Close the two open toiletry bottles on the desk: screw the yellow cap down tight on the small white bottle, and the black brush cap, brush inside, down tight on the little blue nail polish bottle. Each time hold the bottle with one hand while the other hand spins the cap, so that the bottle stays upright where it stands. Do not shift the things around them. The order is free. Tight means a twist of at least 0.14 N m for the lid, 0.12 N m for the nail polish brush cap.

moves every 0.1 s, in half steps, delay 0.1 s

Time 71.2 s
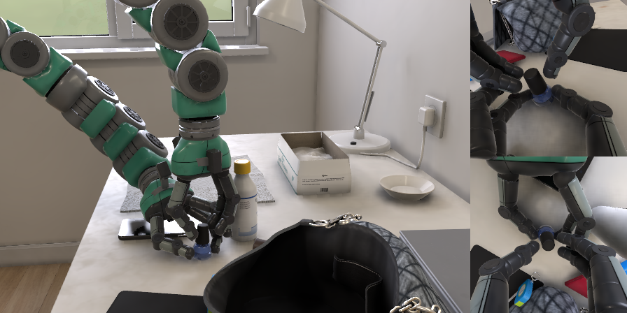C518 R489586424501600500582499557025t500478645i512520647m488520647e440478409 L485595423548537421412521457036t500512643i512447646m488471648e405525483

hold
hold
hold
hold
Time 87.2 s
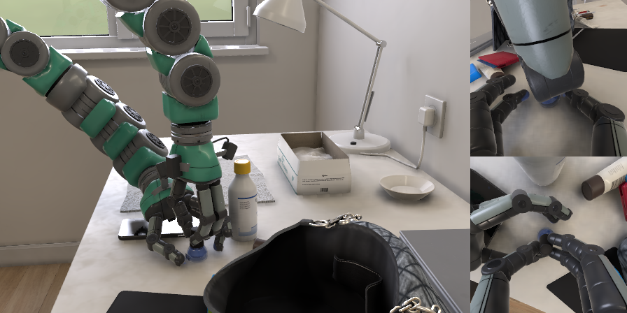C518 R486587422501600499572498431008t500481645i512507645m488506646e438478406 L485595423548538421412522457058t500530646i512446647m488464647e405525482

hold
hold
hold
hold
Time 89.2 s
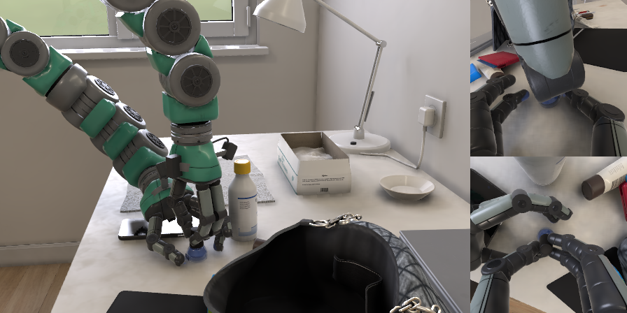C518 R486587422501600499572498431008t500481645i512507645m488506646e438478406 L485594423548538421412522457058t500530646i512446647m488464647e405525482

hold
hold
hold
hold
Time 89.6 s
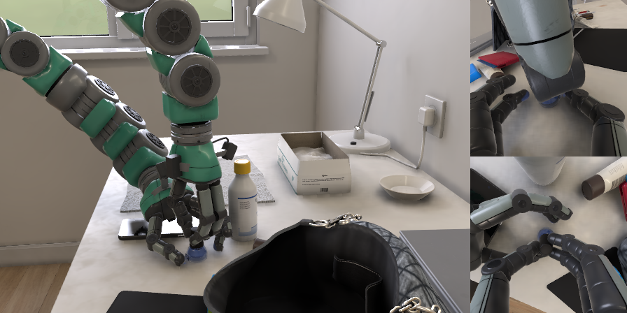C518 R486587422501600499572499431008t500481645i512507645m488506646e438478406 L485595423548538421412522457058t500530646i512446647m488464647e405525482

Ri500483492 Lt500491500m500510500
Lt500489500m500509502
Lm500516497
Lm500516496
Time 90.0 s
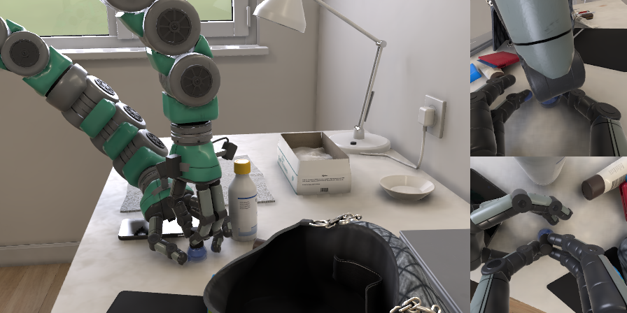C518 R486587422501600499572499431008t500481645i512507645m488506646e438478406 L485595423548538421412522457046t500522646i512446647m488472648e405525482

Lt500494499m500516495
Lt500492498m500515495
Lt500489497m500515494
Lt500487496
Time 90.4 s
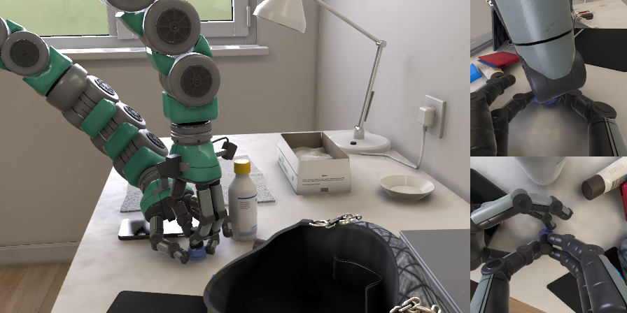C518 R486587422501600499572498431008t500481645i512507645m488506646e438478406 L485594423548538421412522457042t500522646i512446647m488479646e405525482

Lt500485495m500515495
Lt500484494
Lt500483493
hold
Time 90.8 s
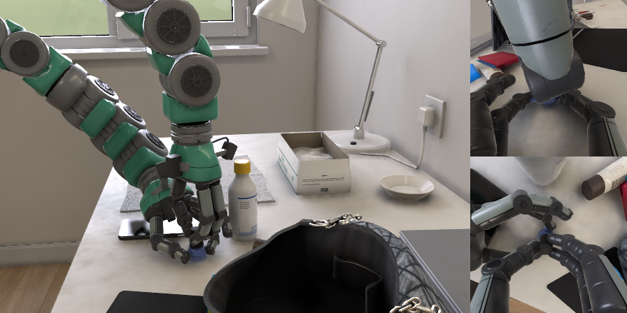C518 R486587422501600499572499431008t500481645i512507645m488506646e438478406 L485595423548538421412522458041t500520646i512446647m488478646e405525482

hold
hold
hold
hold
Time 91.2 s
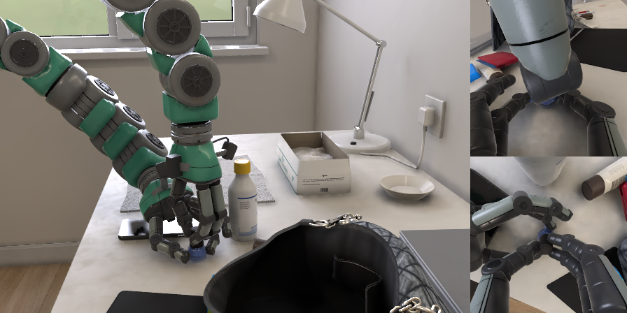C518 R486587422501600499572499431008t500481645i512507645m488506646e438478406 L485595423548538421412522458040t500519646i512446647m488478646e405525482

hold
R502504499500512500500
R502504499500522500500
R501504497500528500500
